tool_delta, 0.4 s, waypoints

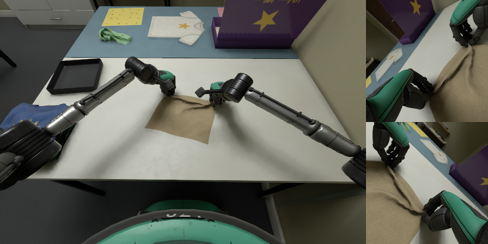R 129 504 415, 1 100 1, -10 -1 100, 0, tips 17 41 123, 22 55 125, 4 55 125, -13 50 122, -28 52 109. L -62 504 472, 1 100 1, -56 1 -83, 0, tips 16 -44 122, 28 -51 125, 5 -52 124, -13 -48 121, -27 -50 109. Base. Head 0 51. Camera 1299, 0 84 54, 100 0 0

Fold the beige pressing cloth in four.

R500500503501500500500t502525488i498485493m501493497r500500500l500501500 L499500502500500500501t503476488i492516493m500506497r500501500l500501500 B500500500 E500500
